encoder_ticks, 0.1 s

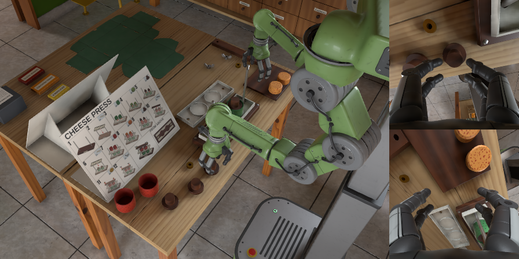R joints 19 -14 43 71 44 -125 -126, 438 -325 110, 0 0 -100, -87 49 0, 89, tips 19 -52 146, 18 53 146, -18 52 146, -18 -53 146. L joints -9 -39 55 73 146 107 -134, 355 154 57, 0 0 -100, -32 -95 0, 44, tips 19 30 147, 18 -30 147, -18 -30 147, -18 30 147. Torso joints 829. Base. Camera -14 878 1203, 35 -55 -76, -84 -54 0
2269,1886,2540,2860,2544,628,611,89,19,-52,146,18,53,146,-18,52,146,-18,-53,146,1944,1599,2674,2877,3704,3270,527,44,19,30,147,18,-30,147,-18,-30,147,-18,30,147,829,0,0,2048

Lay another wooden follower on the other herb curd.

2270,1885,2540,2861,2545,628,611,89,19,-52,146,18,53,146,-18,53,146,-18,-53,146,1946,1622,2639,2859,3727,3223,547,30,19,24,147,18,-20,147,-18,-21,147,-18,20,147,829,0,0,2048
